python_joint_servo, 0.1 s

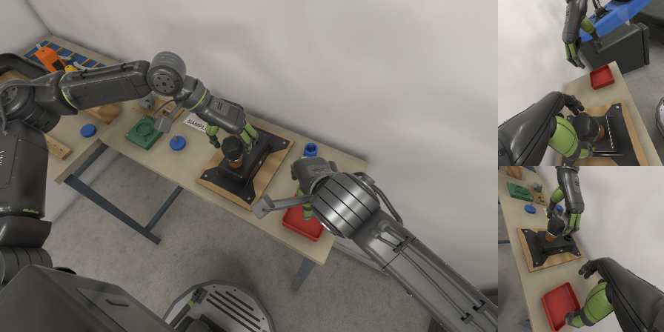R joints 107 52 -91 123 82 -66 41, 434 -113 156, 1 0 -100, 82 57 0, 76, tips 15 1 125, 24 93 126, 6 92 125, -10 40 66, -21 39 59. L joints 103 44 -93 99 111 -59 -17, 480 93 141, -1 0 -100, -34 94 0, 61, tips 15 -9 124, 23 -85 126, 6 -85 125, -10 -40 66, -22 -39 60. Torso joints 350. Base. Camera 200 -170 664, 41 32 -85, 50 -86 -8
right.servo_j([1.871, 0.900, -1.582, 2.138, 1.434, -1.147, 0.714])
right.gripper.move(0.076)
right.move_thumb(0.015, 0.001, 0.125)
right.move_index(0.024, 0.093, 0.126)
right.move_middle(0.006, 0.092, 0.125)
right.move_ring(-0.010, 0.040, 0.066)
right.move_little(-0.021, 0.039, 0.059)
left.servo_j([1.799, 0.768, -1.627, 1.733, 1.934, -1.026, -0.299])
left.gripper.move(0.061)
left.move_thumb(0.015, -0.009, 0.124)
left.move_index(0.023, -0.085, 0.126)
left.move_middle(0.006, -0.085, 0.125)
left.move_ring(-0.010, -0.040, 0.066)
left.move_little(-0.022, -0.039, 0.060)
torso.move(0.350)
base.move(0.000, 0.000, 0.000)

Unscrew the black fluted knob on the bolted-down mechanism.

right.servo_j([1.872, 0.901, -1.582, 2.139, 1.435, -1.148, 0.714])
left.servo_j([1.694, 0.667, -1.503, 1.512, 2.138, -1.283, -0.855])
left.gripper.move(0.062)
left.move_thumb(0.015, -0.008, 0.124)
left.move_middle(0.007, -0.086, 0.125)
left.move_ring(-0.010, -0.040, 0.065)
left.move_little(-0.021, -0.039, 0.060)
